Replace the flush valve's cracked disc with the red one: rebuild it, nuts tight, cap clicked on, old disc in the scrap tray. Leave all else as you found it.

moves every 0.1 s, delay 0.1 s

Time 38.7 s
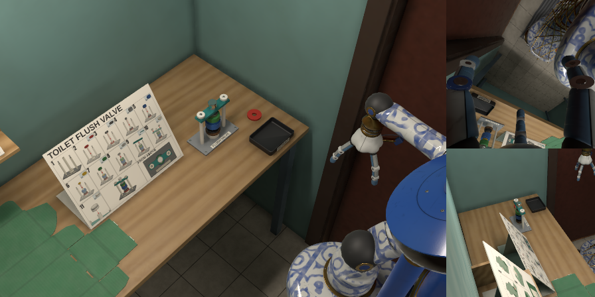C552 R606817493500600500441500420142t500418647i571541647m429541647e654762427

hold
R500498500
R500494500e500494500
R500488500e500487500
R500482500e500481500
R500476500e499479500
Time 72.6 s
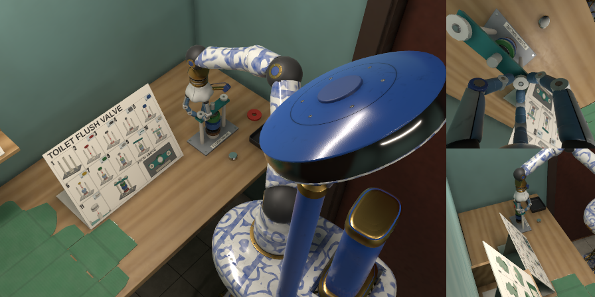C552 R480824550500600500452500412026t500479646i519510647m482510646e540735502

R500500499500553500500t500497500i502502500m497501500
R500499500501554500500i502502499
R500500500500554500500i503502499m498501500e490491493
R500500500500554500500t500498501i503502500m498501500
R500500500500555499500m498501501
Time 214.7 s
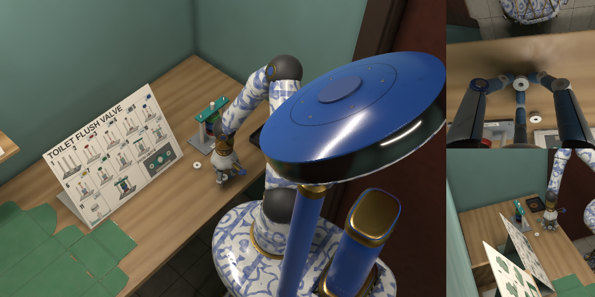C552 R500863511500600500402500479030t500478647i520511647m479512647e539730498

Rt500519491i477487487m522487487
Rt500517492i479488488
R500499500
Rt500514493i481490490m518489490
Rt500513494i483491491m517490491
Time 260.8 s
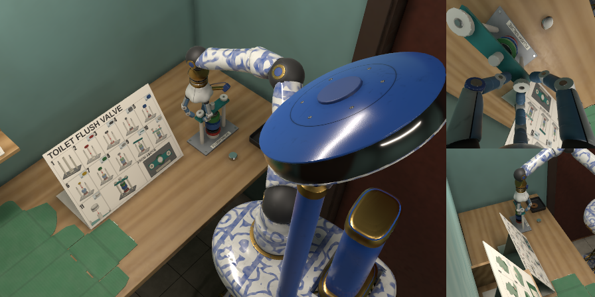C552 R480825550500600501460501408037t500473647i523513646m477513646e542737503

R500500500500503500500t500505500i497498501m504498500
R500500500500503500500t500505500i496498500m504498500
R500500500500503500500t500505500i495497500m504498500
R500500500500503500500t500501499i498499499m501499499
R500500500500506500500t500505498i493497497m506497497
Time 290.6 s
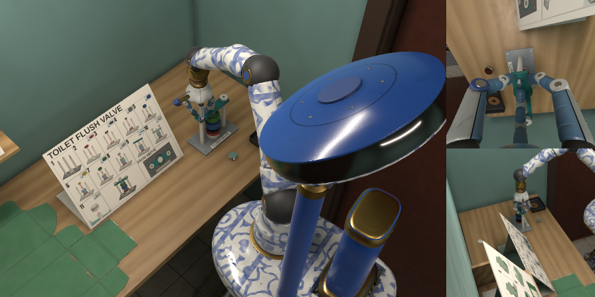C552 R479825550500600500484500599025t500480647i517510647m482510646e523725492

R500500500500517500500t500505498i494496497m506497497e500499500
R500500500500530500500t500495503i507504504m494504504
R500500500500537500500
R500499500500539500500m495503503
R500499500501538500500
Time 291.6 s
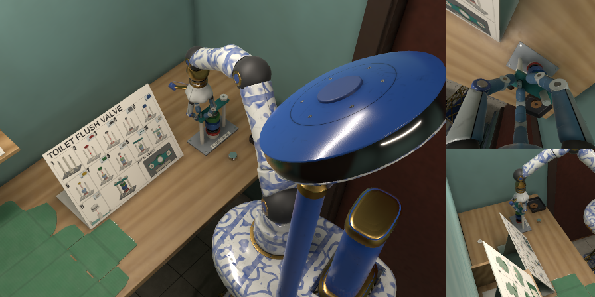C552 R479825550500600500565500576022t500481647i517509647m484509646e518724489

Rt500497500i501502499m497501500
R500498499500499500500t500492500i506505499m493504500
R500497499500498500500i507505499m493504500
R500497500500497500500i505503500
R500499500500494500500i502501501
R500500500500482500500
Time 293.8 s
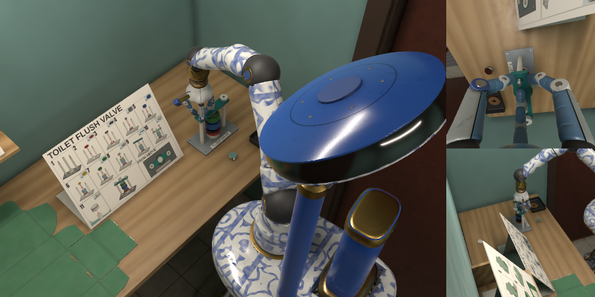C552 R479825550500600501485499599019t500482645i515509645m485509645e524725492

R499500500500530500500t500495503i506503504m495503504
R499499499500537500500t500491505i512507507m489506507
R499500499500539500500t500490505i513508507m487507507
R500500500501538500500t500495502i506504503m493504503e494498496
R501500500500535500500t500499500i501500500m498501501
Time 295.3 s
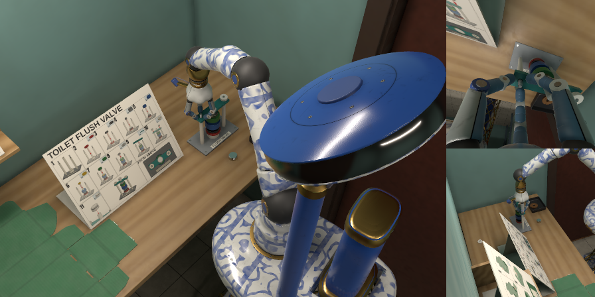C552 R479825550500600500585500552023t500481646i517510646m483509647e517724488

R500500500501540500500
R500500500500538500500m501501500
R500499500500524500500
hold
hold
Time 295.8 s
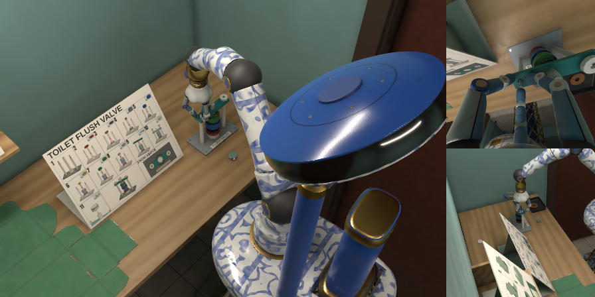C552 R479825550500600500600500496023t500481646i516510646m483511647e512723486

Rm501498499
hold
R500500500500501500500
R500500500500505500500
R500500500500518500500e499500500
R500500500500532500500
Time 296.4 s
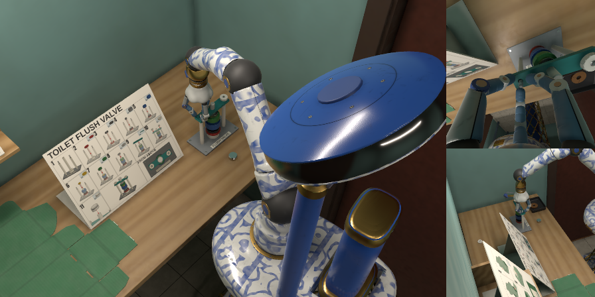C552 R479825550500600500600500491022t500481646i516510646m483509646e511723486

R500500500500539500500
R500500500501540500500
R500500500501540500500
R500499500500537500500
R500500500500523500500
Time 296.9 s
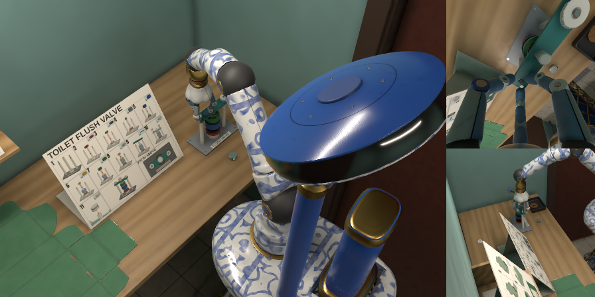C552 R479825550500600501570500429022t500481646i516510646m483509646e507723484

R500500500500509500500
hold
hold
R500489500
R499478501501499501500
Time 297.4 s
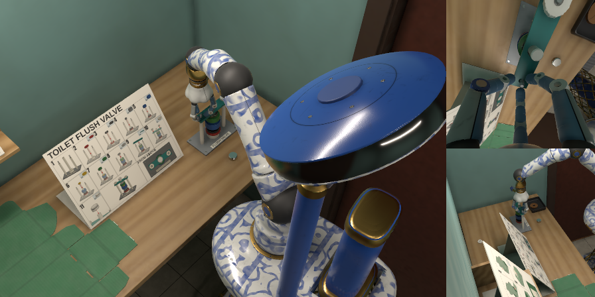C552 R479825550500600500559500420022t500481646i516510646m484509646e506724483

R496472505503495502500
R493472510505492504500
R493476511505491504500
R494482509504493504500
R497491504502496502500
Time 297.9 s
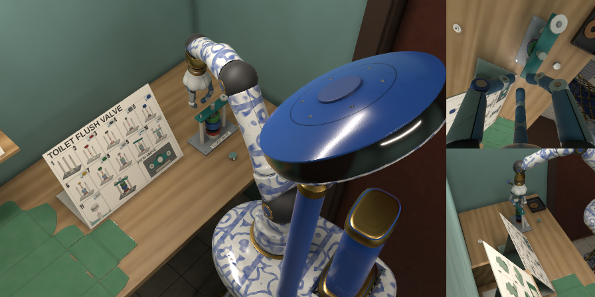C552 R476812554495600507567509427022t500481646i516510646m484509646e509719480

R499497502
hold
hold
Rt500508501i507504500m493504500
Rt500516494
Rt500522487i508504500m493505500
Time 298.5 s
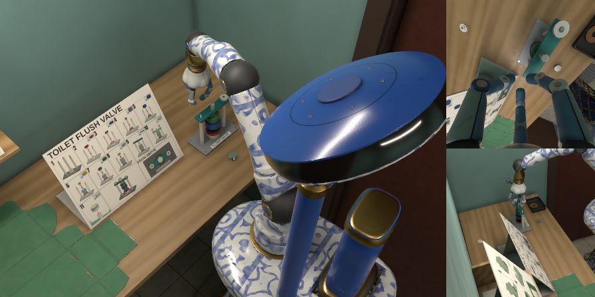C552 R475810554493599508569510428023t500482647i518510646m482510646e510719480

Rt500521485i505503500m495503500
Rt500519483
Rt500516483m498501500
Rt500513485
Rt500511481
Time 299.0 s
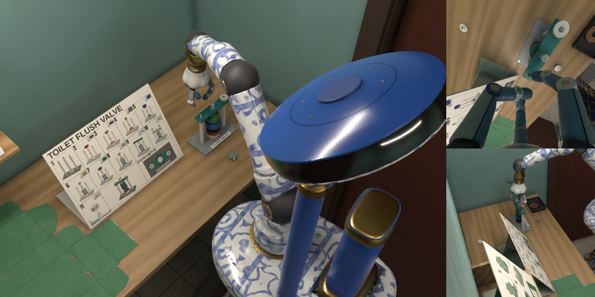C552 R475810554493599508569510428034t500516624i526515646m475515646e510719479

Rt500508489
Rt500504493
Rt500501496
hold
Rt500500497 B501500500
Rt500500497 B505497500
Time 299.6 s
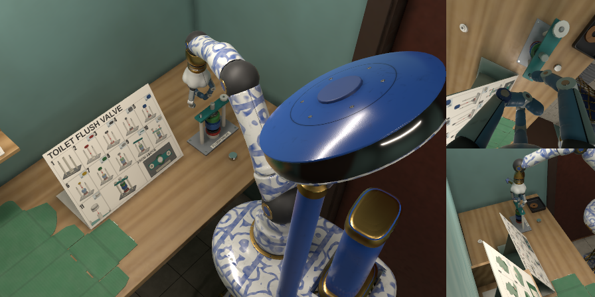C552 R475810554493599508569510428042t500527605i526515646m474515646e510719479

Rt500500496 B514491500
Rt500500496 B523484500
R499501502 B531479500
B535476500
B537474500
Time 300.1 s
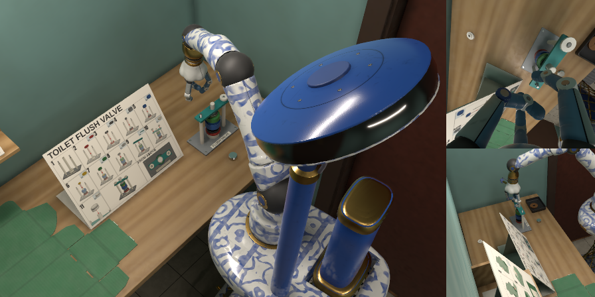C552 R472810564493599508569510428042t500527599i526515646m474515646e506719489

Rt500500501 B536475499
B532478499
Rt500501502 B524484500
Rt500501502 B515490500
Rt500501502
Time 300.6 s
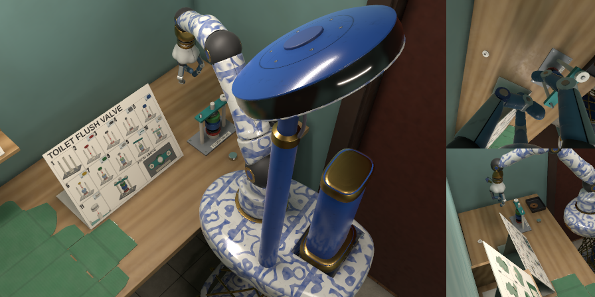C552 R465811584493600507569510428042t500528600i526515646m474515646e499719509

hold
hold
hold
hold
hold
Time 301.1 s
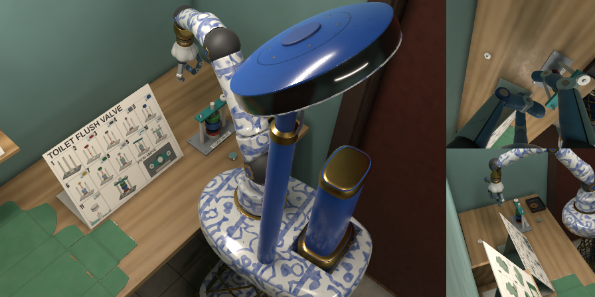C552 R464810586493599508569510428043t500529602i526515646m474515646e498719511

hold
hold
R494505502502497502500
R488511504505494505500
R483517506507491508500
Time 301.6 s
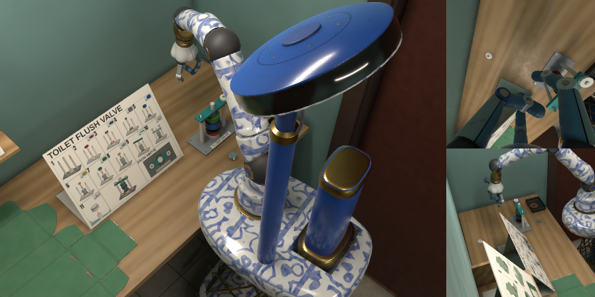C552 R463812586491599509571513430043t500529602i526515646m474515646e498719511

R480520507508490510500
R478522508508489511500
R477522508508489511500
R477523508508489511500
R475525509508489512500
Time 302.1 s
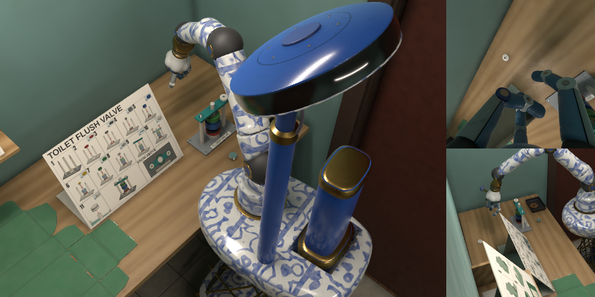C552 R451822591472594519578534447043t500529602i526515646m474515646e500721515

R473529509508489513500
R471533510507490514500
R469536510506492513500
R468538509506494512500
R468539508505496511500
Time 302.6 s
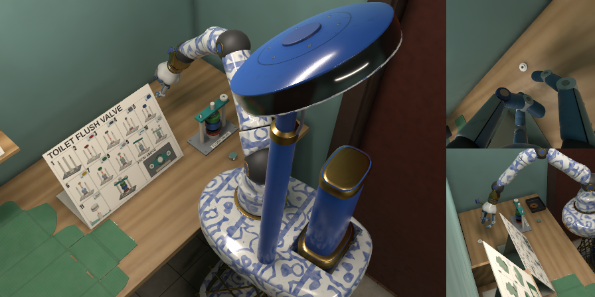C552 R436839596449583523576555466043t500529602i526515646m474515646e506734529

R471537507504498510500
R476531506503500507500
R482523504503500505500
R490513501
R497505500501500502500
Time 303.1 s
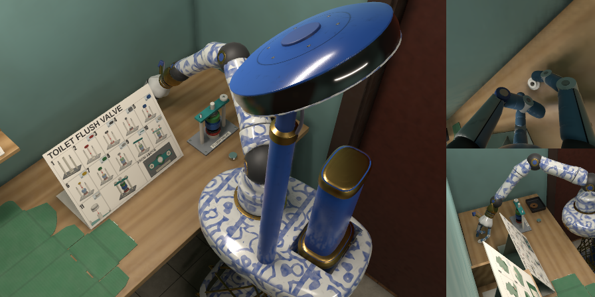C552 R423855599439575526570566471043t500529602i526515646m474515646e507754540

R500500500
hold
hold
R500501498
R501502497
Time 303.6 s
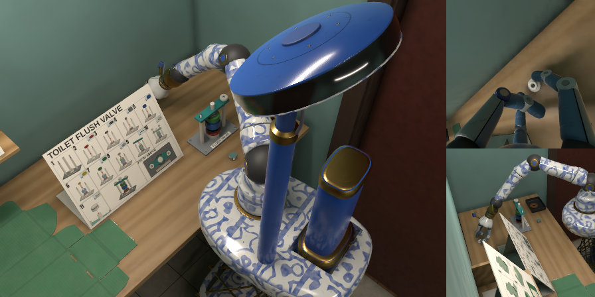C552 R423855599438574526569567472043t500529602i526515646m474515646e508756541

R501507498
R501513499
R500514500
R500511500
R500509499
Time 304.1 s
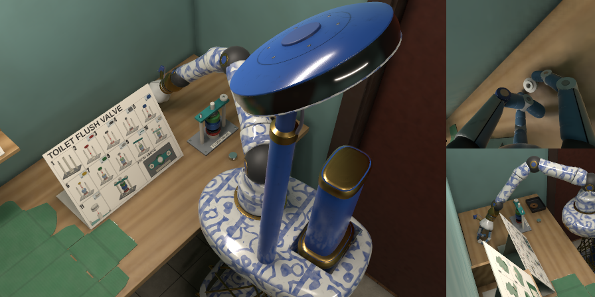C552 R423860598438574526569567471043t500529602i526515646m474515646e509760542

R500507500
R500506500i501502501m499503501
R499505500i502505502m499506502
Ri502508503m500510503
Ri501511502m501512502
Ri502513503m500514503
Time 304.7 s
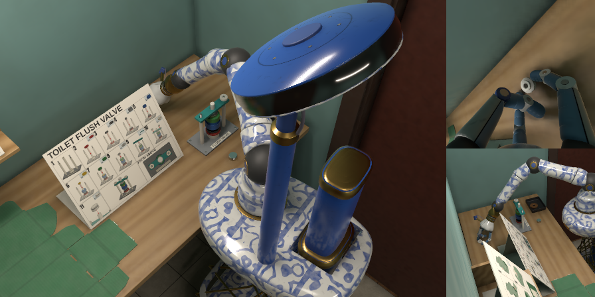C552 R423861598438574526569567472041t500529602i525512646m474512646e509761542

R499504501i502514502m498515502
R500503502i502515502m497515502
Ri503514501m496515501
Ri505512501
Ri506510501m497512501
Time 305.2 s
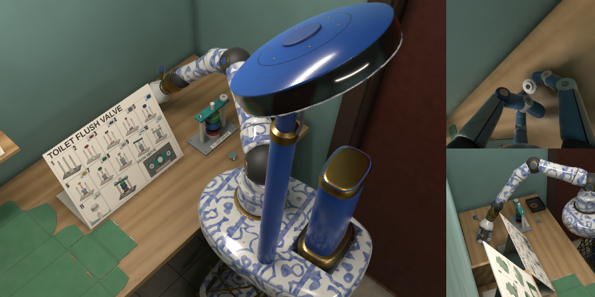C552 R423860599438574526568567472044t500529602i525517647m474517647e509761542

hold
Ri494493501m507494500
Ri496493502m505495502
R501504500
Ri500500501m500501502
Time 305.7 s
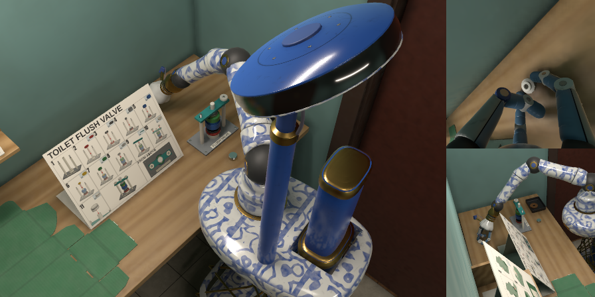C552 R423861599438574526569567471037t500529602i522512647m477511647e509761542

Ri502501502m498502502
Ri502500502m497501502
Ri503499502m496500502
hold
hold
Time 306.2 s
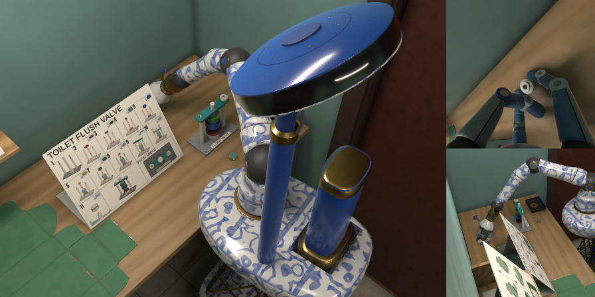C552 R423861599438574526569567472036t500529602i523508649m477508649e509761542

hold
R499495500
R499489500
R500490500
hold
hold
